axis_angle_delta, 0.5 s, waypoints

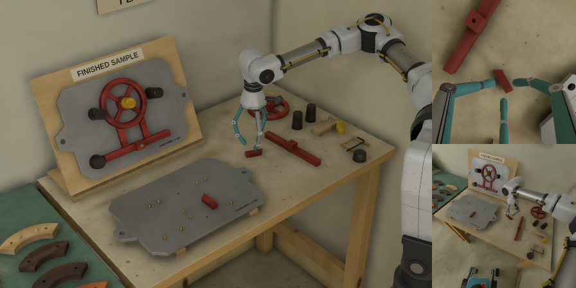R 628 -248 51, 0 0 -100, 21 98 0, 39, tips 0 -26 200, 23 13 200, -22 12 200. Base. Camera -137 1221 1141, 44 -71 -55, -86 -51 -2

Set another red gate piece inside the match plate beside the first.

position: 0.0 -0.5 -3.7; rotation: -0.27 0.03 -0.96 0.9; gripper: 3.8; thumb: 0.0 0.0 0.0; index: 0.0 0.0 0.0; middle: 0.0 0.0 0.0
base: 0.0 0.0 0.0
